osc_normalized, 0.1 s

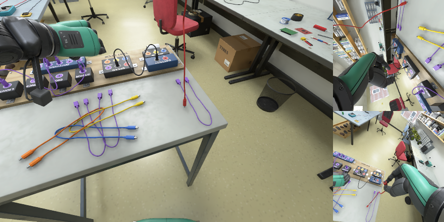R 548 -13 484, 2 15 -99, 98 18 4, 0, tips 14 36 124, 16 57 126, 7 45 63, -10 43 57, -22 42 52. L 564 216 179, 78 29 -56, -34 94 2, 13, tips 15 -27 125, 15 -67 126, 6 -43 74, -10 -41 66, -22 -39 60. Base. Head 0 40. Camera 162 0 400, 64 0 -77, 0 -100 0

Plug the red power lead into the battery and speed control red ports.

[0.009, -0.006, 0.018, 0.061, -0.013, -0.156, 1.00, 0.000, 0.000, 0.000, 0.000, 0.000, 0.000, 0.000, 0.000, 0.000, 0.000, 0.000, 0.000, 0.000, 0.000, 0.000, 0.000, 0.000, 0.000, 0.000, 0.000, 0.000, 0.73, 0.000, 0.000, 0.000, 0.000, 0.000, 0.000, 0.000, 0.000, 0.000, 0.000, 0.000, 0.000, 0.000, 0.000, 0.000, 0.000, 0.000, 0.000, 0.000, 0.000]
